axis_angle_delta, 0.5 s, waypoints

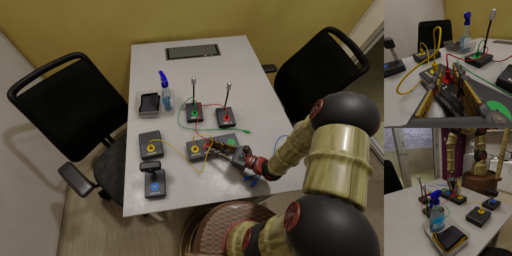R 434 123 72, 46 86 -20, 88 -47 -1, 25. Base. Head 3 58. Camera 44 194 851, 53 3 -85, 5 -100 0

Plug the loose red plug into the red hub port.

position: 0.1 0.2 0.1
base: 0.0 0.0 0.0
head: -0.1 0.0
